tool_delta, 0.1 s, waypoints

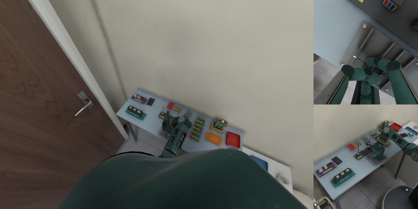R 72 806 324, -9 99 5, 89 10 -43, 11, tips 0 22 119, 9 5 150, -7 4 150. Base. Head -35 55. Camera 824, 0 82 57, 100 0 0

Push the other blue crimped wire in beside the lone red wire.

R499500501500499500501t500500499i498499500m496502501 B500500500 E503500
